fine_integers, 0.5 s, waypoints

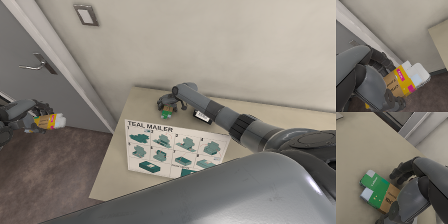R 580 -157 819, 0 0 -100, 50 87 0, 84, tips 16 -4 124, 28 97 125, 6 97 124, -17 97 121. L 469 331 1124, 1 0 -100, -99 14 -1, 54, tips 17 -12 124, 27 -83 125, 6 -82 124, -16 -82 121. Base. Head -17 59. Camera 115 -19 1581, 50 -15 -85, -29 -96 0
57985,-15712,81905,8087,30352,-24,8381,1624,-354,12367,2814,9660,12459,560,9693,12447,-1711,9716,12068,46872,33110,112400,-20599,23668,-53,5370,1699,-1226,12377,2680,-8263,12506,560,-8229,12420,-1569,-8163,12101,0,0,0,-2893,10250

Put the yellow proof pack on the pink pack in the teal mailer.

57994,-15773,81571,8098,30355,-33,8408,1635,-347,12370,2858,9674,12457,560,9756,12439,-1751,9673,12051,46869,33103,112414,-20599,23668,-52,3882,1802,-2557,12234,2780,-7563,12402,560,-7882,12387,-1768,-7940,12072,2,0,-5,-2905,10257
